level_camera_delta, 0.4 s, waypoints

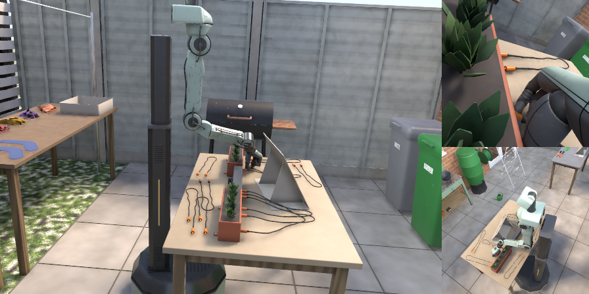R 226 802 2153, -8 99 7, 62 0 78, 1, tips 22 40 128, 25 68 130, 8 52 84, -13 49 74. Base. Camera 803, 1 30 96, 100 -5 0

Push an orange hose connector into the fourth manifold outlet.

R500474500500500500499t501508498i501492497m500500495r500501496 B500500500
